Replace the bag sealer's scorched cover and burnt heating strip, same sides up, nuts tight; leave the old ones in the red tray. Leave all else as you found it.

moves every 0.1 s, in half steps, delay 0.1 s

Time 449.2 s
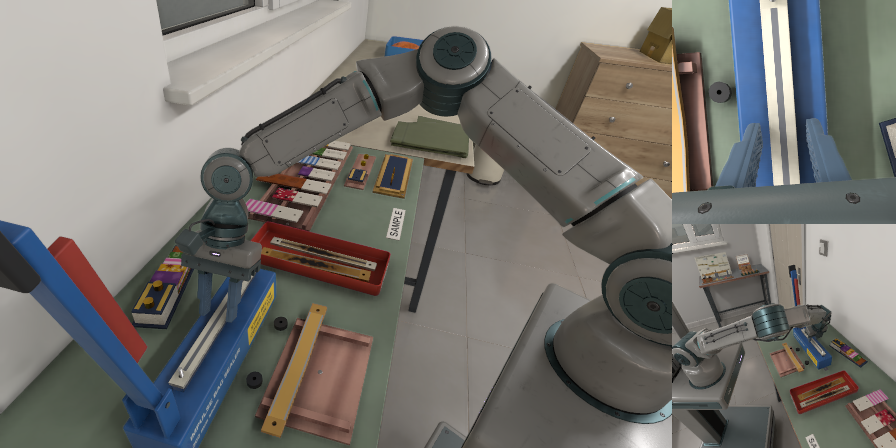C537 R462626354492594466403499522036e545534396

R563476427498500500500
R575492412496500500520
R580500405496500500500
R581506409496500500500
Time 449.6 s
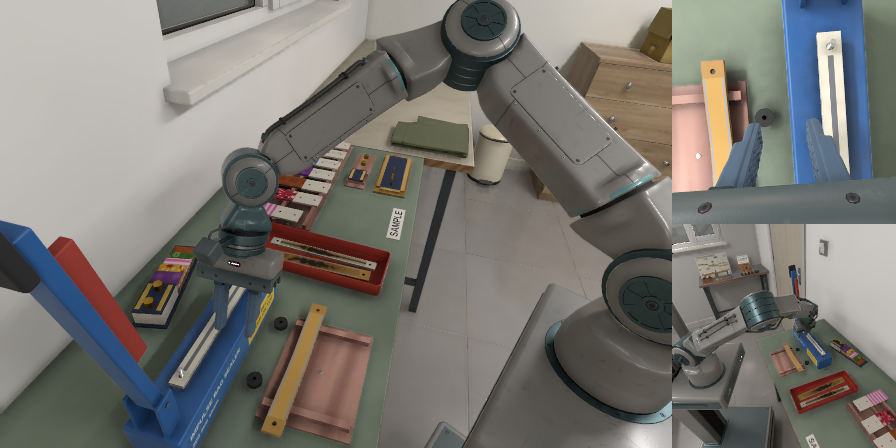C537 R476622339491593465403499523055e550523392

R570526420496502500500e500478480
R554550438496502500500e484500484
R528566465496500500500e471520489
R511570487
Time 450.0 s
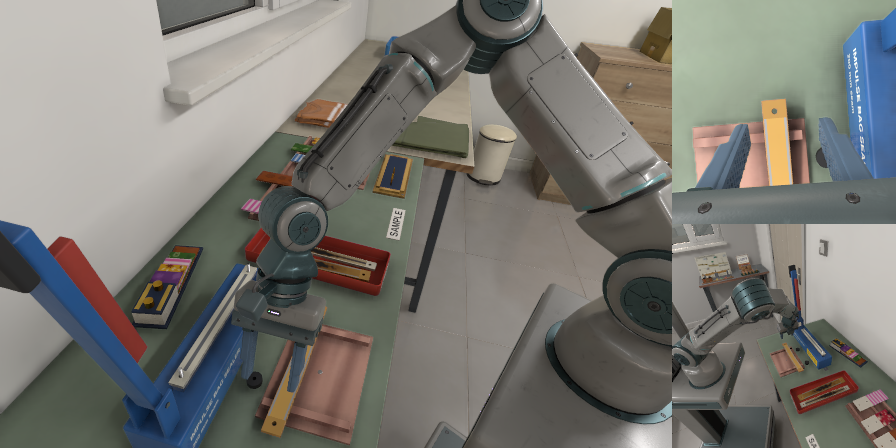C537 R489629324490592463403499524056e548521388

R502562498
R500546500
R500522500
hold
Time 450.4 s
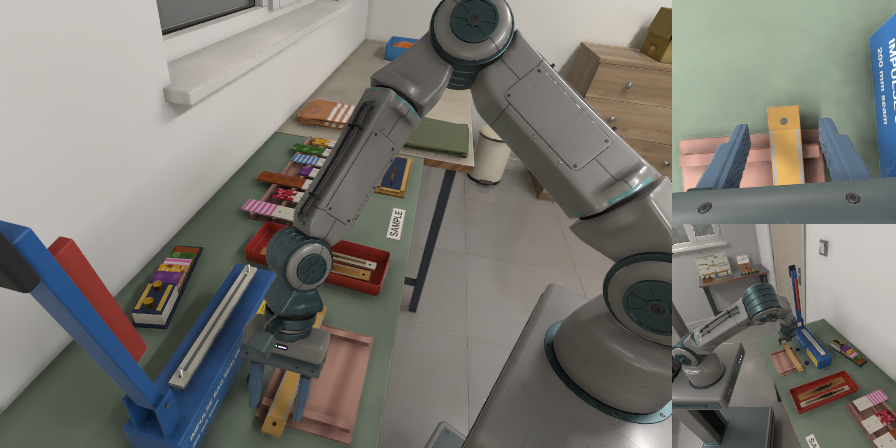C537 R489641323491592462403500524056e543526387

hold
hold
R500516502
R500530502
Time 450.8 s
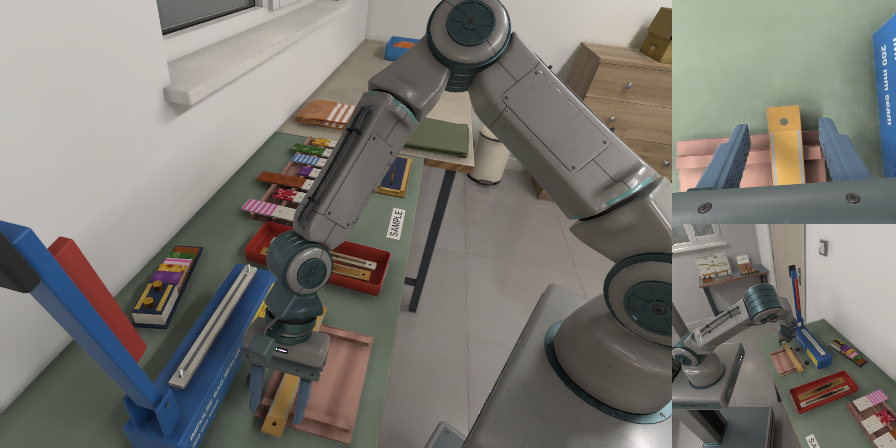C537 R489642323490592462403499524056e543527387

R500534502
R500526500498500500500
R502516500
R500506502500500500471
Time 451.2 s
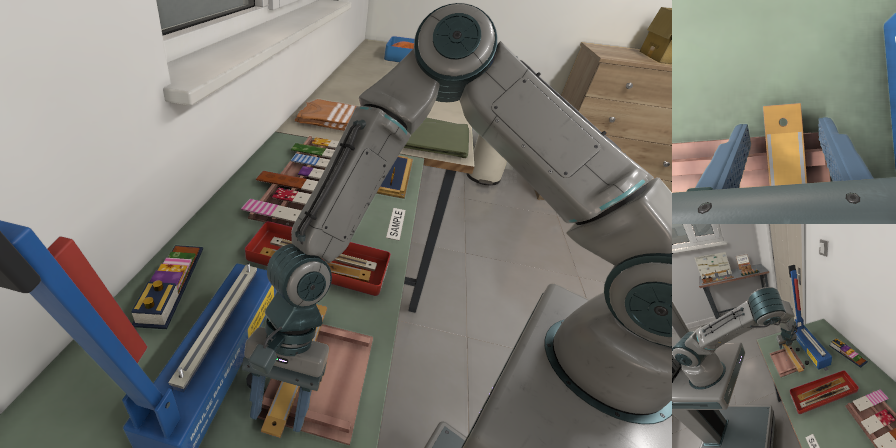C537 R489647323490592462403500524056e540530387

hold
R500500500
hold
R500498500
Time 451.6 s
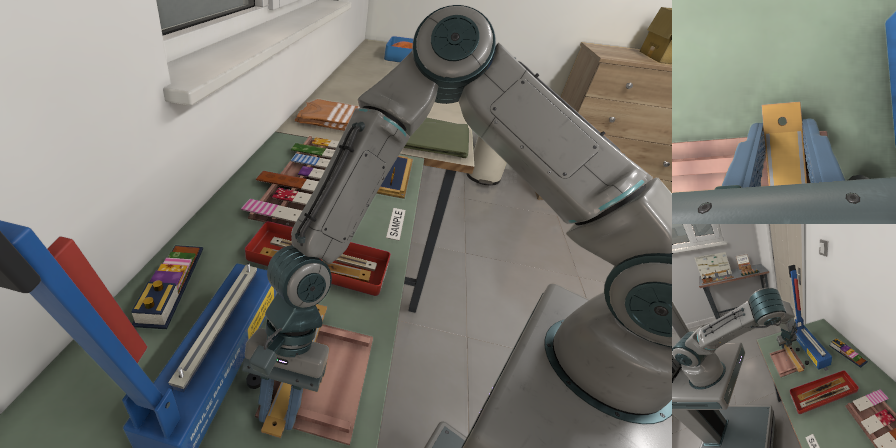C537 R489648323491592462403500523030e540530387

R500490502
R500476504
R503458510
R504440516
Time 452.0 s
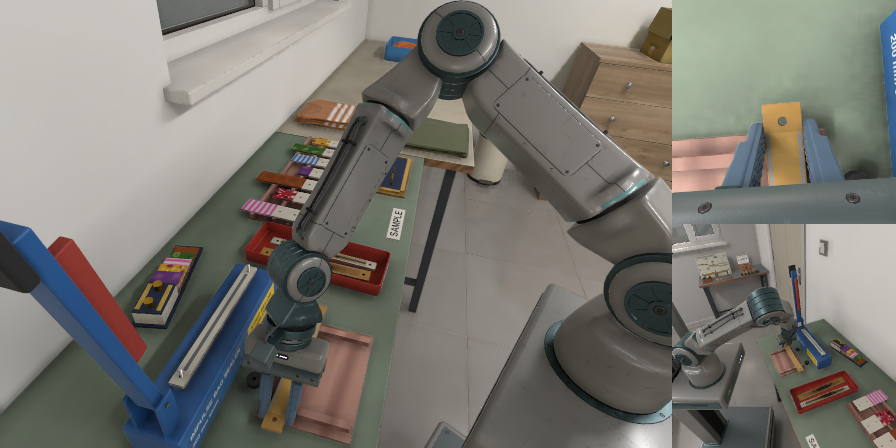C537 R490643324490592462403500523030e543527388

R503420526
R502402534
R503390546
R500384556500500498500
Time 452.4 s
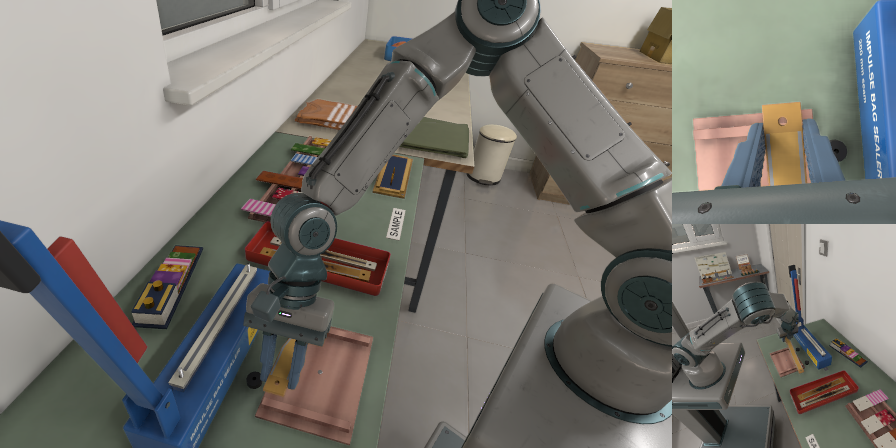C537 R490624331490592462403499523030e556519392

R499384568
R496384579502500500500e573474522
R495388587504500500500e566478517
R490394592e551484511
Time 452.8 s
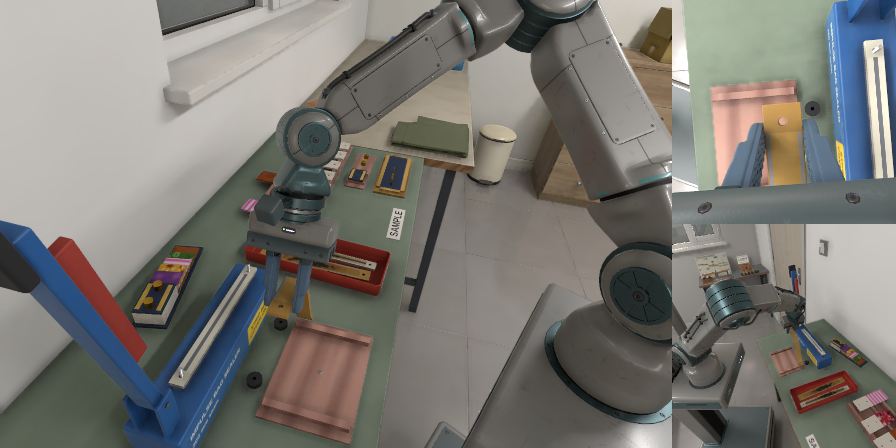C537 R490600347491593464403499524030e571512396

R478404593502500498500
R464418592502500498500
R446442580504500500500
R432468562504500500500
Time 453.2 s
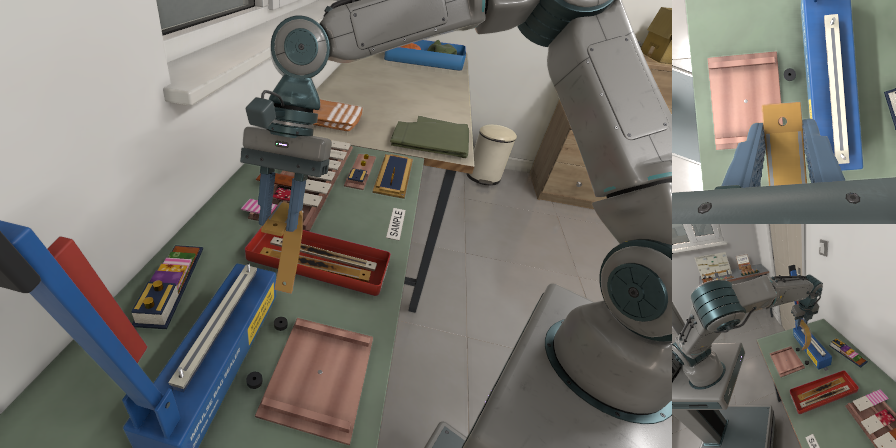C537 R483583365492593465403500523030e574512397

R423500528
R421526496
R427552459502500500500
R438570432
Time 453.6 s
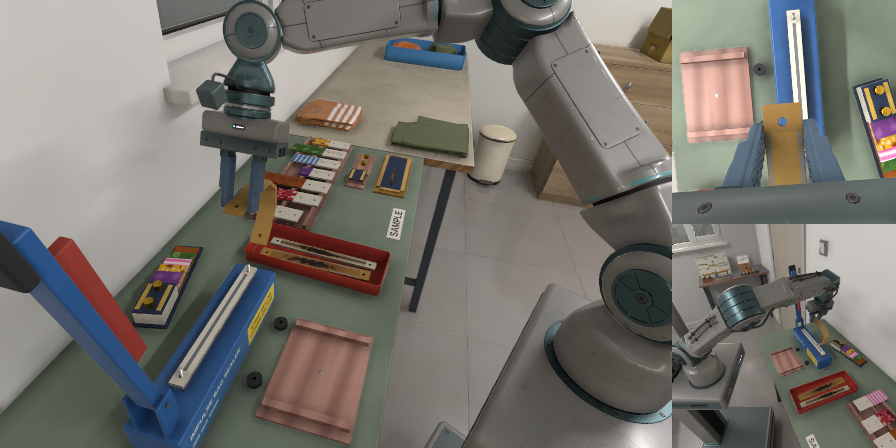C537 R467586365492594466403500523030e559520395

R455584414e438536481
R470588411e446536484
R481590418
R484590427
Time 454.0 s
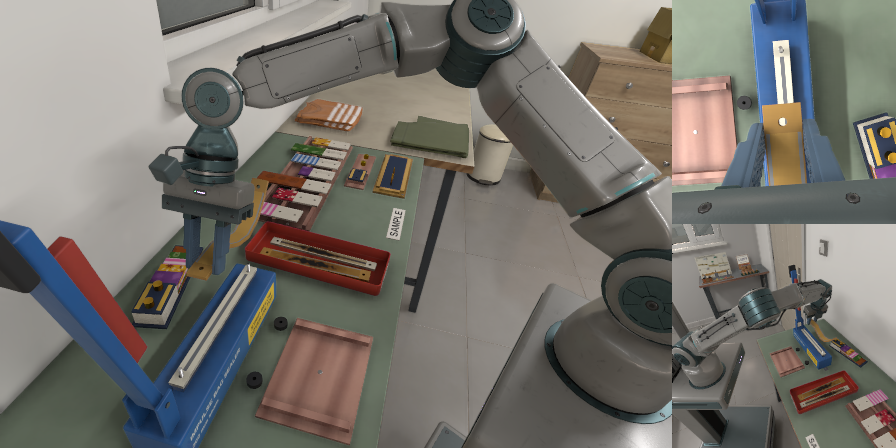C537 R460604348492594467403500523030e546527391

R486584441
R489574455
R492558467
R495544472
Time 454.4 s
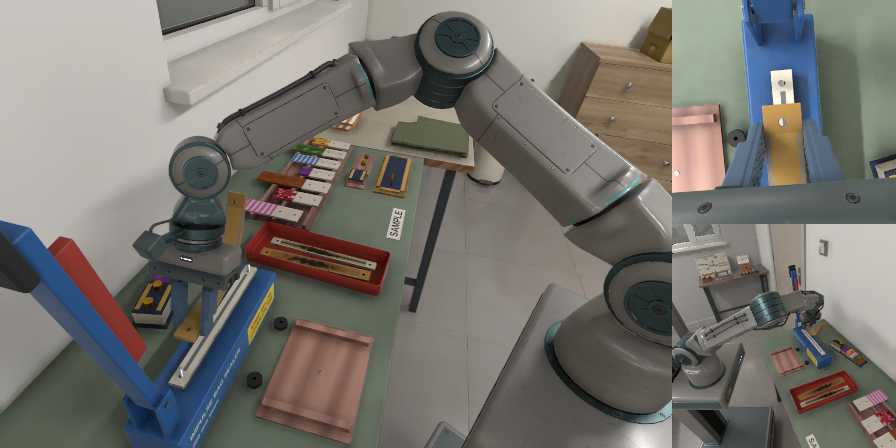C537 R458620338492594467403500523030e539533388

R496528478
R496518484
R497510488
R497506490
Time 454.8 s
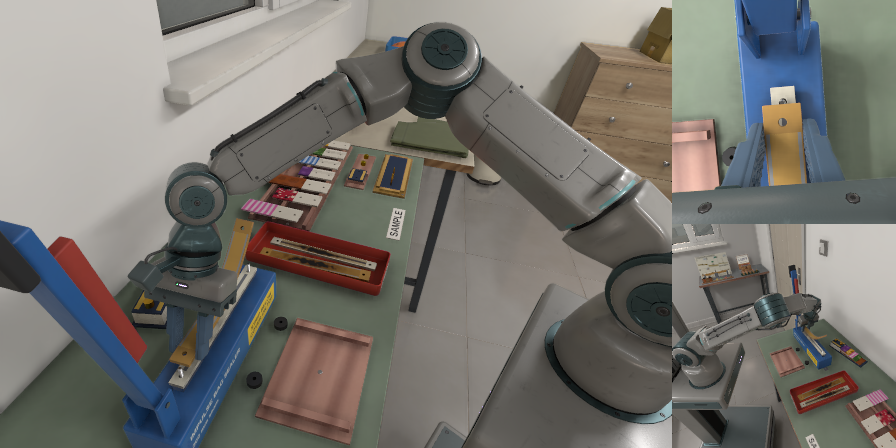C537 R457625334492594467403500523030e536535386

R499502494
R500500496
hold
hold
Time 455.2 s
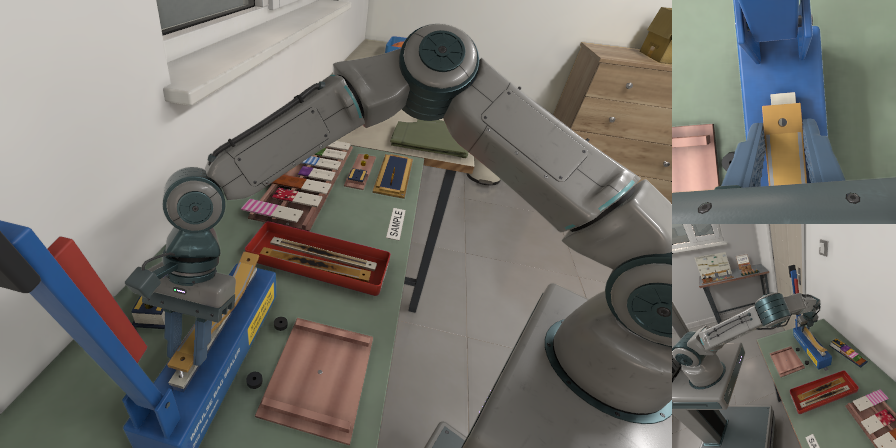C537 R456625333492594467403500523030e535536385

hold
R500500498
R497500494
R497500490
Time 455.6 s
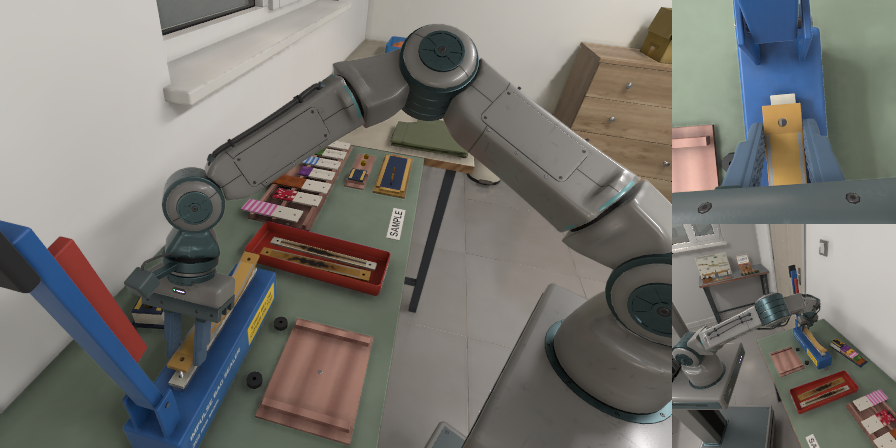C537 R456625332492594467403500523030e535536385

R497500488
R499506492
R500510498
R500512500
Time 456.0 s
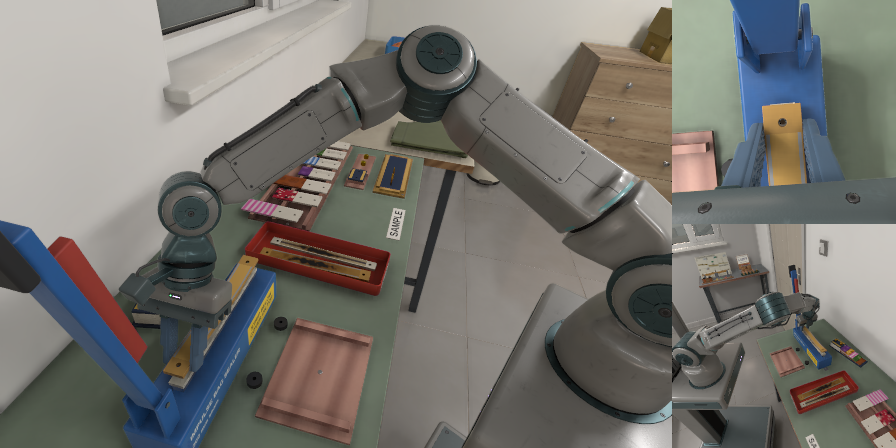C537 R456626331492594467403500523030e534536384

R500510500
R500512500
R502512500
R502512500
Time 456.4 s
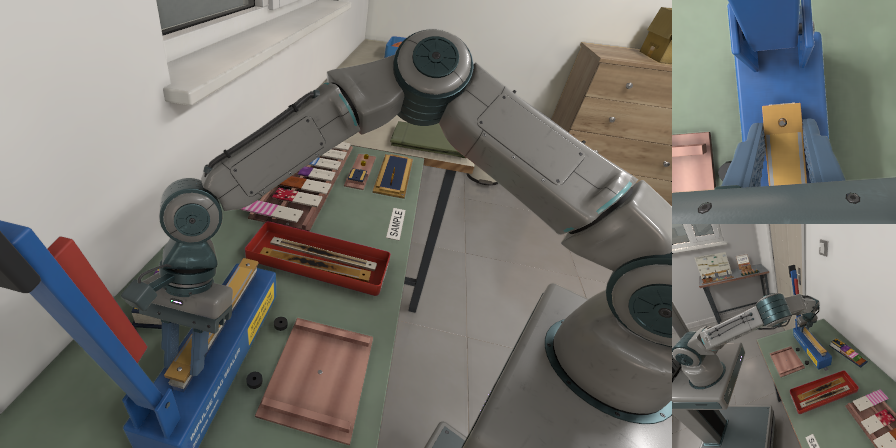C537 R456628331492594467403500523030e533537384

R502512500
R500508502
hold
hold
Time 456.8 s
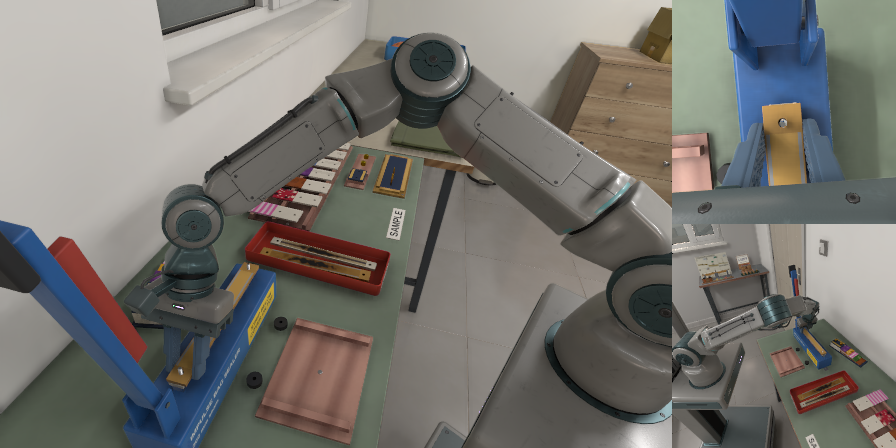C537 R456630331492594466403500523030e533538384

R500500500
R500500500500500500516
hold
hold
R500500500
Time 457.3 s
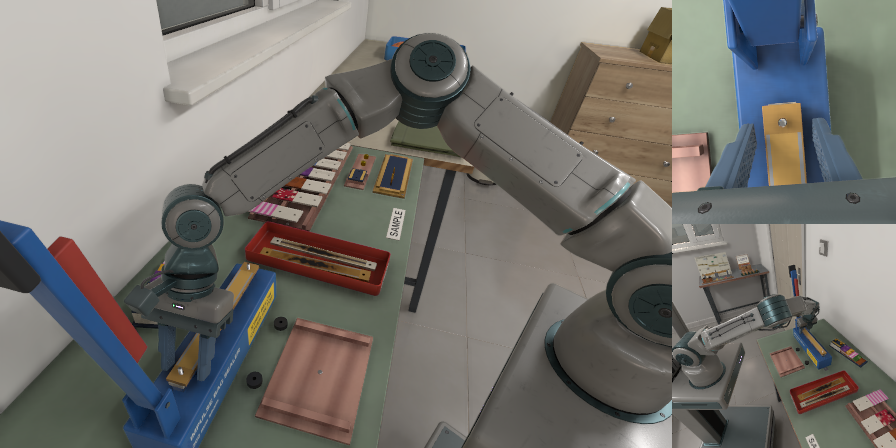C537 R456630331492594466403500523046e533538384

R500498500
R500482500
R500462502500502500496
R514450517500516500500
R528452535500534500500e550442517
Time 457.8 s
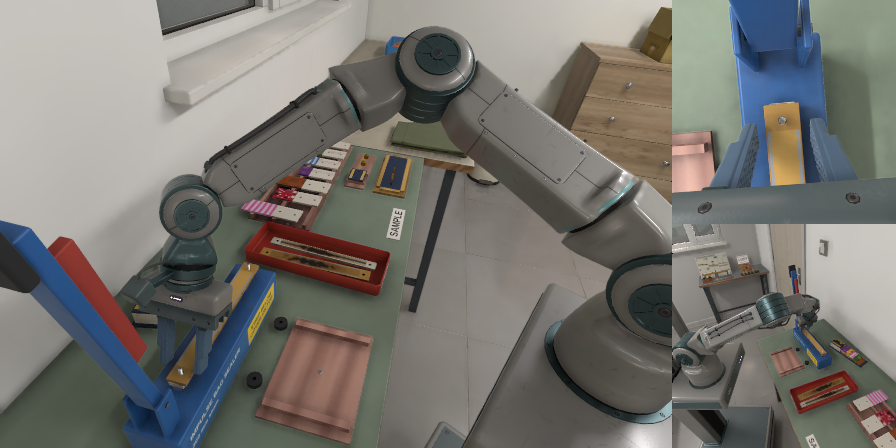C537 R457624332491594467404500527042e536534385

R544466558500552500500e567430521
R556484570500564500500
R558496576500568500500
R558500574500568500500
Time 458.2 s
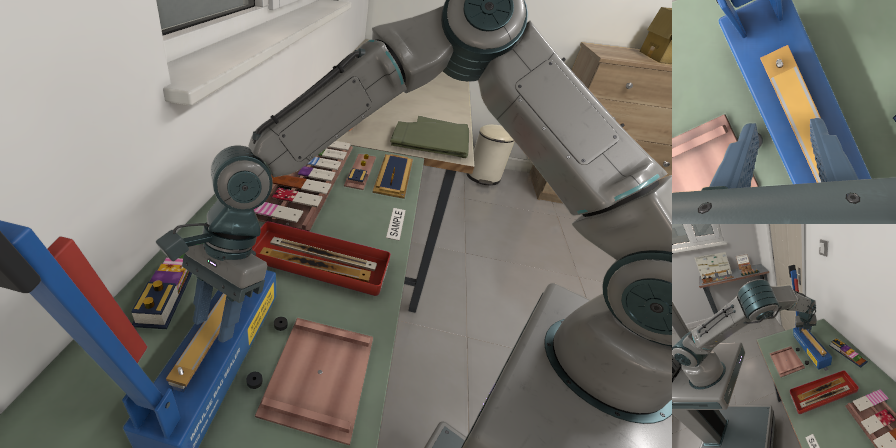C537 R467620345478594474424500565042e550518387

R556500574500570500500
R556500572500570500500
R556508572500570500500
R554520569500570500500
